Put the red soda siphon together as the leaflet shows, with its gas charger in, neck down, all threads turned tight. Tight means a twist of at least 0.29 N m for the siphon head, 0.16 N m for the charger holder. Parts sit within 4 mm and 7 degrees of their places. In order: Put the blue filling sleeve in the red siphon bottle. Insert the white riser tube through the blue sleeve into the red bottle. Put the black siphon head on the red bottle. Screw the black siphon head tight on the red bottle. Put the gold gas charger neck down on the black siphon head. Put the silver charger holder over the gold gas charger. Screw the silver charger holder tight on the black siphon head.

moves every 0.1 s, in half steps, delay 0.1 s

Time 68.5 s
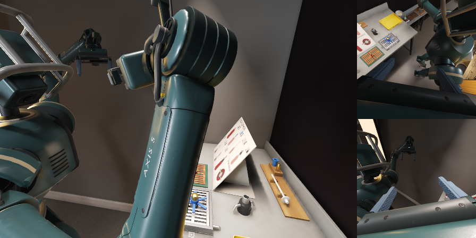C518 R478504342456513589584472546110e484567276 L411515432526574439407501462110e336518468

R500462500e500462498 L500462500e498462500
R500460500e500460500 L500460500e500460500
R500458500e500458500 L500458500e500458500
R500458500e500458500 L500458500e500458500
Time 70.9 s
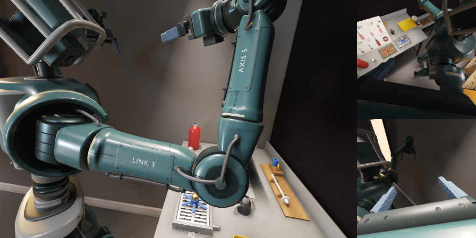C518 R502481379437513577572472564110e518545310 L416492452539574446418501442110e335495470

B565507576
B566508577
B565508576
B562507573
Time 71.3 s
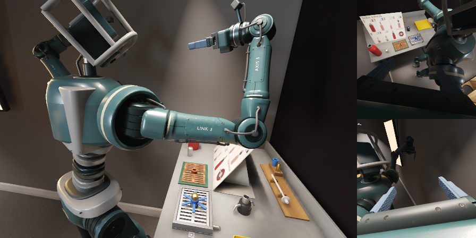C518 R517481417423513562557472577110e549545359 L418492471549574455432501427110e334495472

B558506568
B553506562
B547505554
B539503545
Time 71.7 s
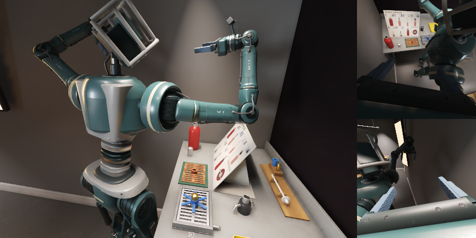C518 R523481463410513543538473588110e567545408 L414492492558574467450501413110e332495474

B530502535
B520501524
B509501512
hold
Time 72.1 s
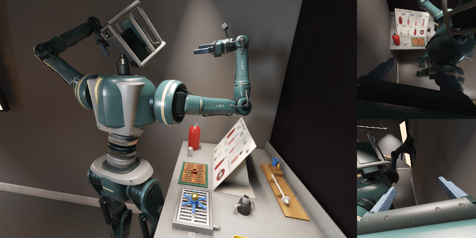C518 R522481482407513534529473592110e572545435 L412492501561574473459501409110e332495475

hold
hold
hold
hold
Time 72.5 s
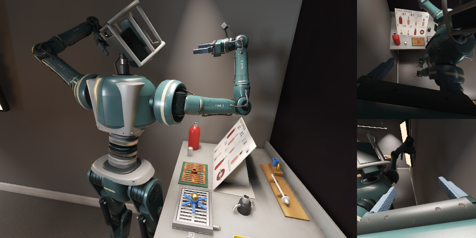C518 R522481481407513534529472591110e572544436 L411492500561574473459501409110e331495475

hold
hold
hold
R502502501
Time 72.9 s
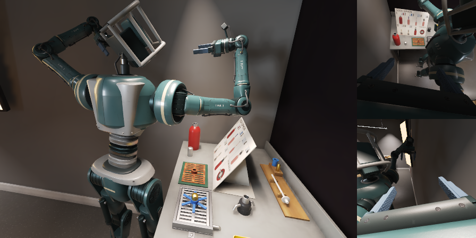C518 R522481481407513534529472591110e572545436 L411492500561574473459501409110e331495475

R511510497499500497500
R525522494498500492500
R546540491496500483500
R562558487493498477500
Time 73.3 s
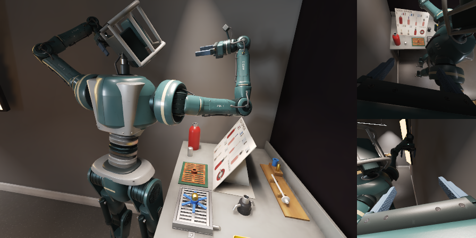C518 R526485480407517534528472592110e572545435 L411492500561574473459501409110e331495475

R576570483493498472500
R583578483493498470460e510498457
R585580484493498470460e513484440
R583576483493498470460e512476435
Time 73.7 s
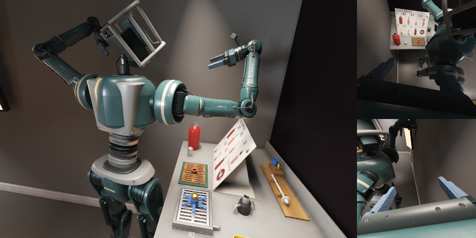C518 R543500477413537531521471593106e574545428 L411492500561574473459501409110e331495475

R571564485493500472460e510470442
R557552488495500478460e505462442 Le502500501
R551546489495500481463e502454440 Le498500499
R551546489495500481500e498452447
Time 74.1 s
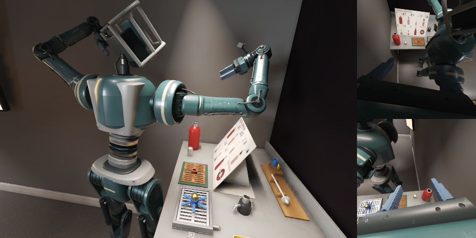C518 R557513474421554529515472595070e576539414 L411492500561574473459501409110e331495475

R548546490495500481500e495460459
R548546490495500481500e496460469
R550546491494500482500e495466478
R556552490495498481500e494468482
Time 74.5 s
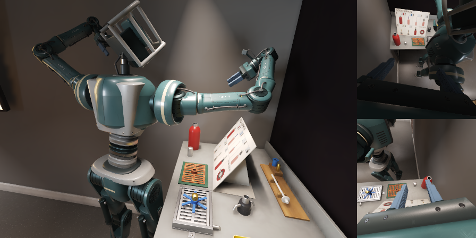C518 R568523472429565527511473596046e575530404 L411492500561574473459501409110e331495475

R563560485495500478500e495478485
R571568485492500474500e497486493
R578576484492498471500e498498499
R583582483493498470500
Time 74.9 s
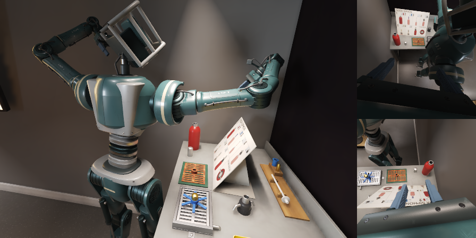C518 R583537469441577523506476597046e574525401 L411492500561574473459501409110e331495475

R584584481492498467500
R582584482492498467500
R580584484493500470500
R580586484493500470500
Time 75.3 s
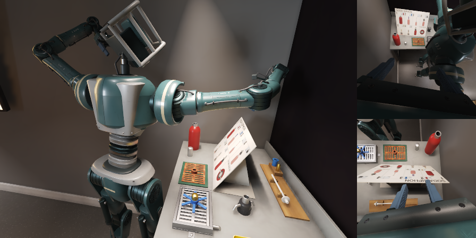C518 R601555465460590518500480598046e575527402 L411492500561574473459501409110e331495475

R580586484492498467500
R578586484492498467500
R575588485494498468500
R572590486494498468500
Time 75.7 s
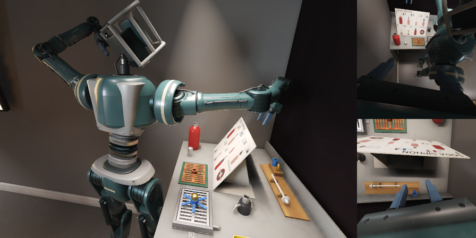C518 R618574462482598512495487599046e575530403 L411492500561574473459501409110e331495475

R569592486493500470500e501512506
R566594489493500470500e500512507
R562594491494498468500
R555592491496498469500
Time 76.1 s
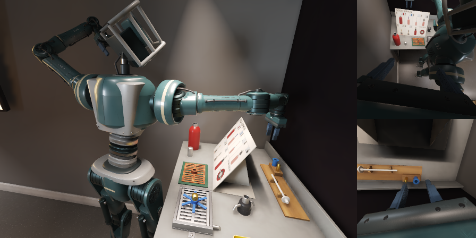C518 R633595458504600506492494600046e576533404 L411492500561574473459501409110e331495475

R547588492496498472500
R536572494496500479500
R524548499498500485500
R513528501499500490500
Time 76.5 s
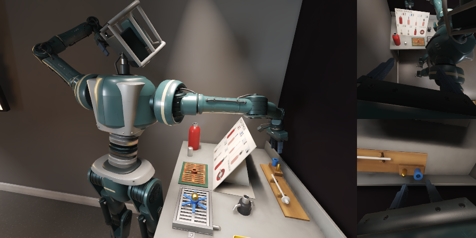C518 R643612456522597503490499600046e576538407 L411492500561574473459501409110e331495475

R504514500
hold
R500502500
hold
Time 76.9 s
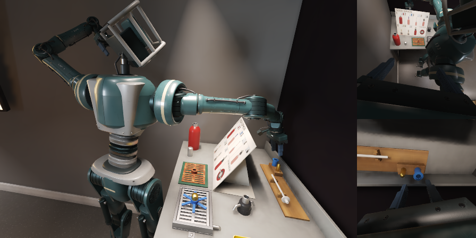C518 R644614456525597502490500600046e576539408 L411492500561574473459501409110e331495475

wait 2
R500508504
R500518507499500497500
R504534509
R506544509
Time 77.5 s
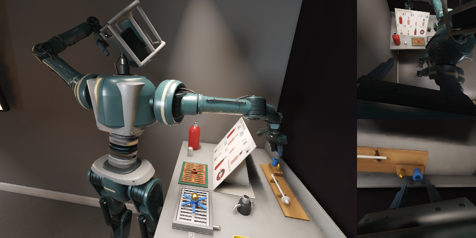C518 R644616457526597502490500600046e576540409 L411492500561574473459501409110e331495475

R509546505
R508538502
R506526501
R504514500
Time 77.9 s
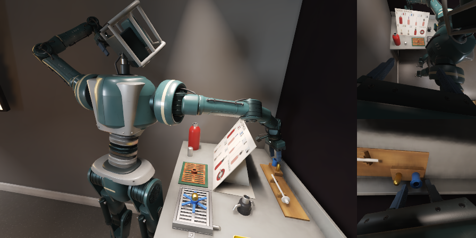C518 R646626458526596502491500600046e576544416 L411492500561574473459501409110e331495475

R503506499
R500502500
hold
R500500500500500500481
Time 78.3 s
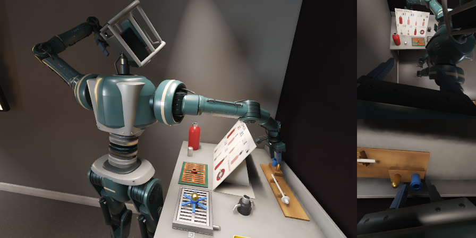C518 R646628458526596502491500600046e576546417 L411492500561574473459501409110e331495475

hold
hold
hold
hold
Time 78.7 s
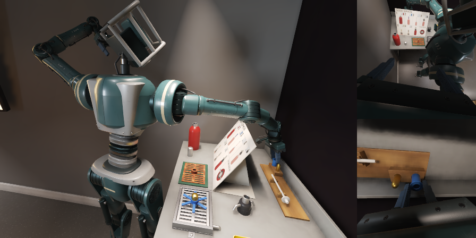C518 R646628458526596502491500600031e576546417 L411492500561574473459501409110e331495475

R500500500500500500494
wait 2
R500492500
R500482500
R500468500
R500454500
R496436502500498500500
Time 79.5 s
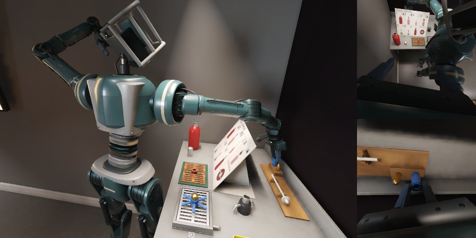C518 R646624458526596502491500600031e576544415 L411492500561574473459501409110e331495475

R492422505500496500500
R485410509500494500500
R480404513500494500500
R473400516500492500500
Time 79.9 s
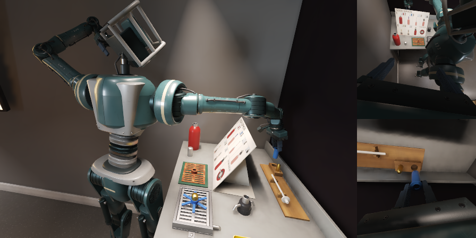C518 R644607460526596503488500599031e576537408 L411492500561574473459501409110e331495475

R469400521499492502500e495470481
R462404524499492502500
R455408527500492500500
R451414531500492500500
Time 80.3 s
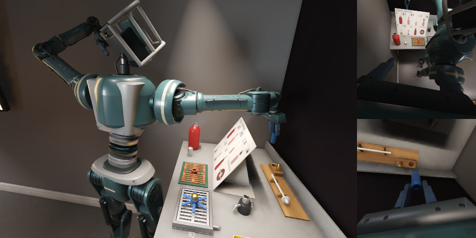C518 R637586464526596505481500598031e575531404 L411492500561574473459501409110e331495475

R446416535499490502500
R438420539499490502500
R434424542500492500500
R432430542500492500500
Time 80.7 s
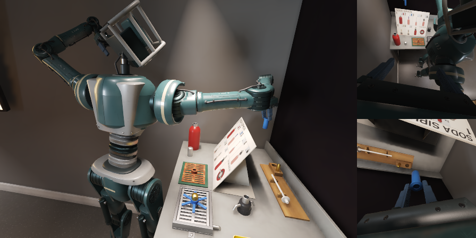C518 R625567471525596507474500597031e575527404 L411492500561574473459501409110e331495475

R428434545502492501500e496470521
R424440547501492503500e494466525
R421446548499492502500
R417454550500490500500
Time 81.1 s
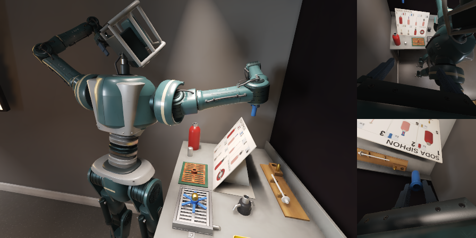C518 R612554480525596508469500595031e574521408 L411492500561574473459501409110e331495475

R416460552500490500500
R414466552500492500500
R411474553502492501500
R410484555502490501500e486472545
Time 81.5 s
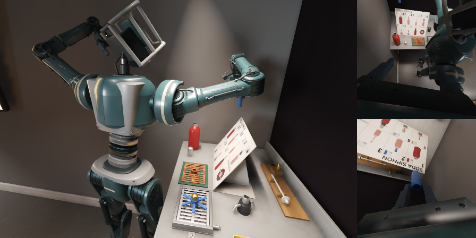C518 R591543492525596510462500593031e573515417 L411492500561575473459501409110e331495475

R409492557499490502500e482472548
R409502557499492502500e482478552
R410514555502492501500e483486551
R414530552502490501500e484492549
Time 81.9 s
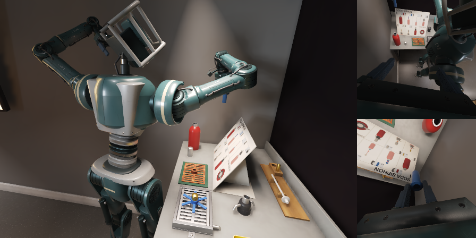C518 R571541504523597511456500590031e569510427 L411492500561574473459501409110e331495475

R418542548500490500500
R426556544500492500500
R433570541502492501500
R444582534502490501500
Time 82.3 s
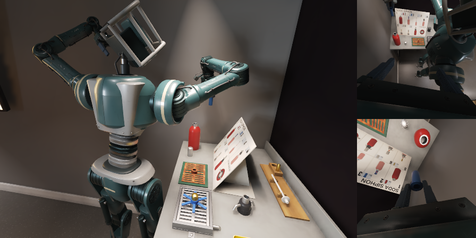C518 R553550515523596513450500587031e565509439 L411492500561574473459501409110e331495475

R455588527499490502500
R467588520499492502500
R474580515502492501500e497524520
R485558509
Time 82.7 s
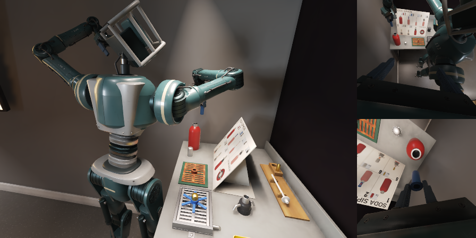C518 R543568521521597514445500583031e564516447 L411492500561574473459501409110e331495475

R492534505500496500500
R497518501
R500508500
R500502500
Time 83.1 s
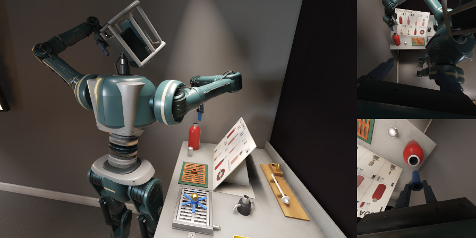C518 R540578522521597515442500581031e564519449 L411492500561574473459501409110e331495475

hold
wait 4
R493500496
R486500492
R478504486
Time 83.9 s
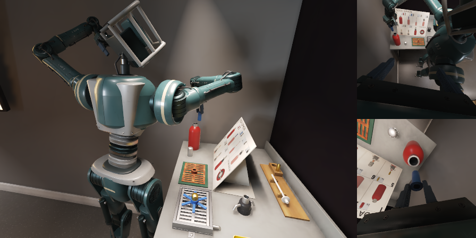C518 R540578522521597515442500582031e564519449 L411492500561574473459501409110e331495475

R472508485
R473512486
R480516487
R490520494
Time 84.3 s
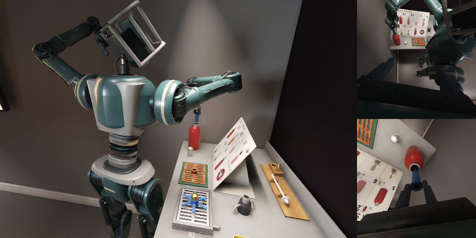C518 R534579519521597515442500581031e564519449 L411492500561574473459501409110e331495475

R497520498
R500516500
R500512500
hold
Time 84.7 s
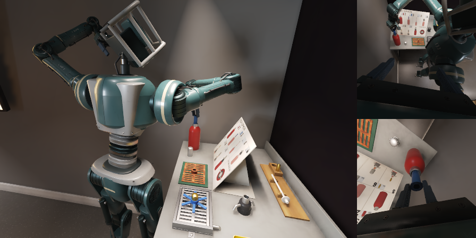C518 R533583518521597515442500582031e564520449 L411492500561574473459501409110e331495475

hold
hold
R500506500
R500514500
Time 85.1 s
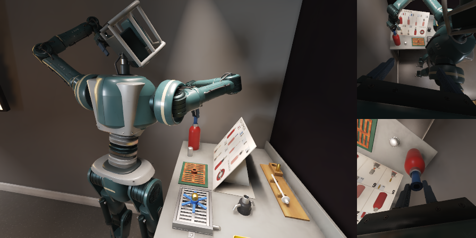C518 R533584518521597515442500582031e564521450 L411492500561574473459501409110e331495475

R500528500
R500536500
R500538500
R500532500
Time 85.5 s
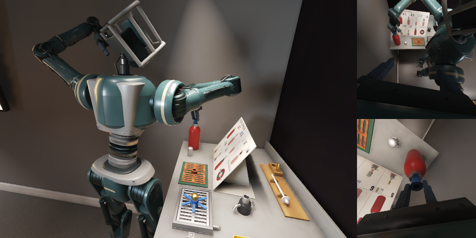C518 R533591518521597515442500582031e564523450 L411492500561574473459501409110e331495475

R500522500
R500512500500500500515
R500506500
hold
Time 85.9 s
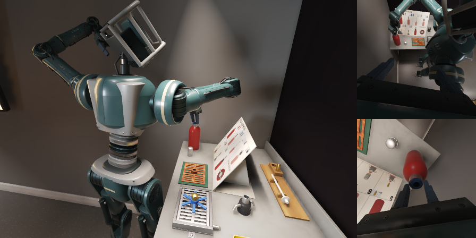C518 R533595518521597515442500582040e564525451 L411492500561574473459501409110e331495475

hold
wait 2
R498490499
R498478496
R496462495
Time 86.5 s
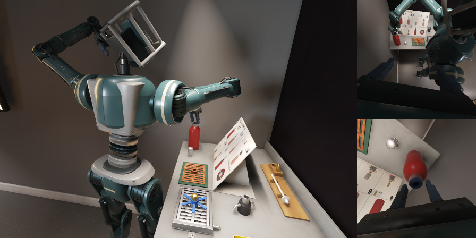C518 R533594518521597515442500582046e564525451 L411492500561574473459501409110e331495475

R493452496e497470493
R493460496e496472495
R495472497500500500500e501488494
R498486499e503498495
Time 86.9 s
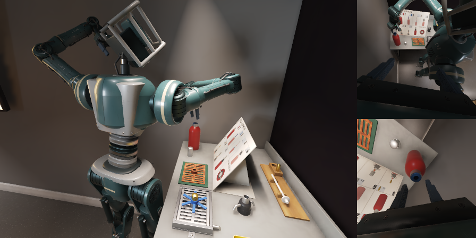C518 R531585517521597515442500581046e564520450 L411492500561574473459501409110e331495475

Re500500500
R500500500
hold
B499501499
B495505489
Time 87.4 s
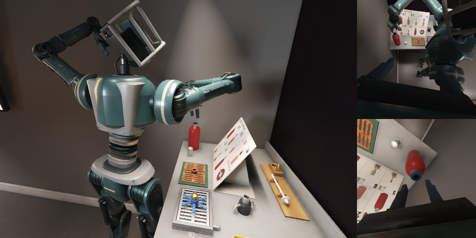C518 R531584517521597515442500582046e564520449 L411492500561574473459501409110e331495475

B489513471
B483521455
B480525448
B481524451
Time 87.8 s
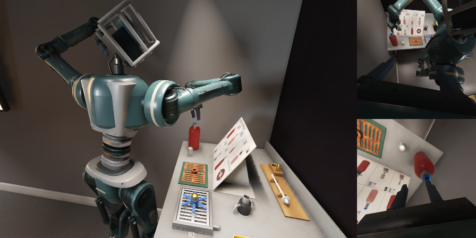C518 R532584505522597513450500587046e559520438 L411492501558575467450501413110e329495481

B486518462
B494509481
hold
hold
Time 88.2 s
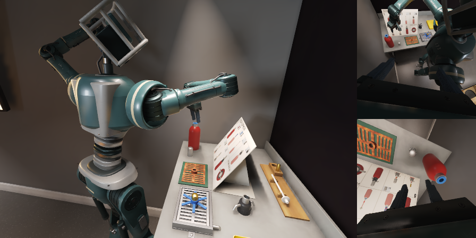C518 R531584495523597511459500591046e550520422 L410492501555574462442501418110e327495491

hold
hold
hold
hold
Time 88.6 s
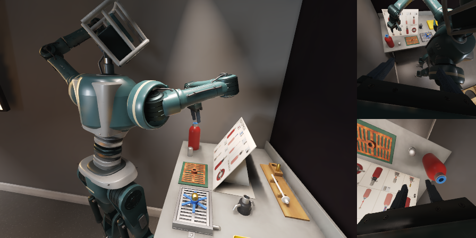C518 R532584495523597511458500591046e551520423 L410492501555574462442501418110e327495491

hold
hold
R511490500502504501500
R524480498505508504500
R544466496508516507500
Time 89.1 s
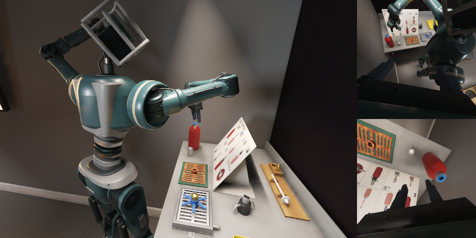C518 R533582495523597511460499592046e551520422 L410492501555574462442501418110e327495491

R563456492512522509500
R578448485513526511500
R585448479515528512482
R591454468517528513500
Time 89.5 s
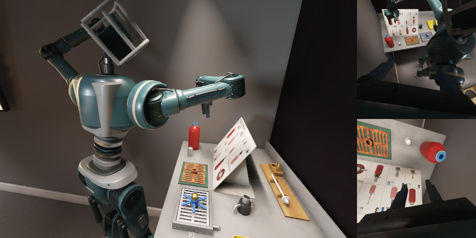C518 R548572493518597517477488597045e553520412 L410492501555574462442501418110e327495491

R592462460517528513500
R591472451515530512500
R589480446515530512500e501510434
R585488440515530512500
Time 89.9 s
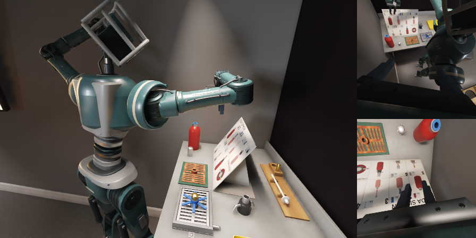C518 R568565483513596525500475597028e555522398 L410492501555574462442501418110e327495491

R582494435515530512500
R582502431515528512500
R580508425515528512500
R574514423515530512500
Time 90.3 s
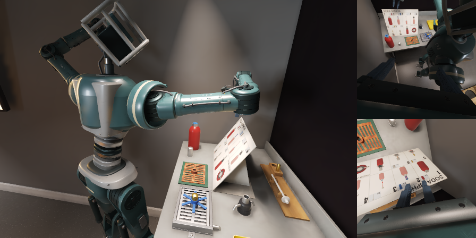C518 R586564469510594534524465590028e555526383 L410492501555574462442501418110e327495491

R570518422517530511500
R568522421515530510500
R565528418515530512500
R559532418515528512500
